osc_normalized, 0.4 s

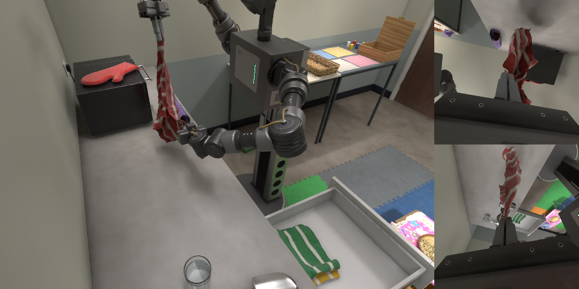R 532 19 1448, 0 41 -91, -85 -48 -21, 2. L 503 139 1103, -3 -96 -28, 100 -3 0, 2. Camera 767 1015 1739, -33 -70 -63, -90 43 0

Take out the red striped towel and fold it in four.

[-0.020, -0.028, -0.015, -0.001, 0.172, -0.385, 1.00, -0.017, 0.095, 0.062, 0.097, 0.001, 0.015, 1.00]
